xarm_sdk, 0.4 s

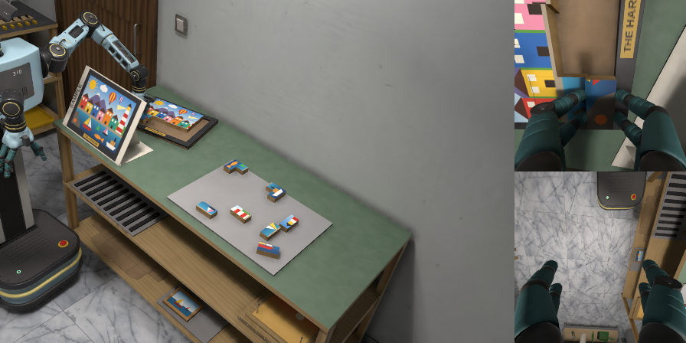R 461 -191 290, 0 0 -100, 0 100 0, 112, tips 19 -66 131, 19 66 131, -19 66 131, -19 -66 131. L 210 564 52, -1 -1 -100, 18 -98 1, 34, tips 18 26 130, 19 -25 131, -19 -25 131, -19 26 131. Base. Camera 1684 -872 1301, -38 71 -59, 81 56 15
right.set_servo_cartesian([461.4, -191.2, 289.9, -180.0, -0.1, 180.0])
right.set_gripper_position(850)
right.move_thumb(18.6, -65.8, 131.2)
right.move_index(18.6, 65.7, 131.2)
right.move_middle(-18.6, 65.7, 131.2)
right.move_ring(-18.6, -65.7, 131.2)
left.set_servo_cartesian([210.3, 563.7, 51.6, 179.7, 0.4, 10.6])
left.set_gripper_position(262)
left.move_thumb(18.4, 25.6, 130.4)
left.move_index(18.6, -25.0, 130.9)
left.move_middle(-18.6, -25.1, 130.7)
left.move_ring(-18.6, 25.6, 130.7)
base.move(0.0, 0.0, 0.0)

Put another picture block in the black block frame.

right.set_servo_cartesian([461.5, -191.3, 289.8, -180.0, -0.1, 180.0])
left.set_servo_cartesian([210.8, 565.2, 50.6, 179.7, 0.3, 10.6])
left.set_gripper_position(149)
left.move_thumb(18.4, 18.2, 128.9)
left.move_index(18.6, -12.5, 127.4)
left.move_middle(-18.6, -13.2, 127.3)
left.move_ring(-18.6, 13.1, 127.4)
base.move(-0.2, 0.0, 0.0)
